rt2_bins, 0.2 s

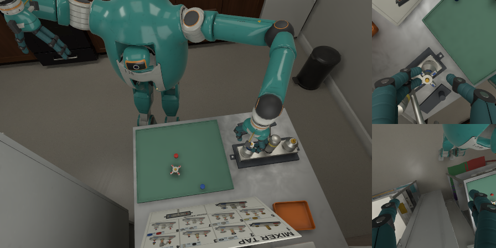R 288 -247 389, 0 0 -100, 0 100 0, 126, tips 0 -75 146, 12 74 147, -12 74 147. L 429 486 150, 1 -1 -100, -47 -88 1, 46, tips 0 32 145, 12 -31 146, -12 -31 146. Base. Camera 795 306 877, -50 -7 -86, -13 99 -1

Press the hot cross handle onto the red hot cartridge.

0 128 128 128 128 128 128 0 128 128 128 128 128 128 128 128 128 140 96 127 129 128 143 162 128 128 128 128 128 128 128 128 128 128 128 128
